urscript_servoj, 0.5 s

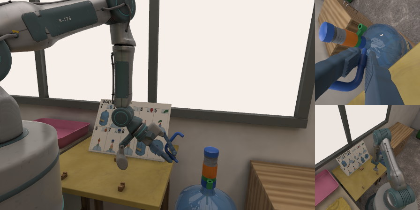R joints 16 58 123 -127 49 78, 481 -282 112, 26 -70 -67, -43 53 -73, 15. Torso joints 328. Base. Camera -159 -501 465, 90 39 -21, 41 -91 3
servoj([0.2715, 1.0187, 2.1429, -2.2110, 0.8565, 1.3694])
rq_move(212)
set_torso([0.328])
set_base([0.000, 0.000, 0.0000])

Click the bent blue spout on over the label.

servoj([0.3654, 1.0044, 2.0561, -2.1670, 0.7416, 1.8460])
rq_move(231)
set_base([0.000, 0.000, -0.0001])
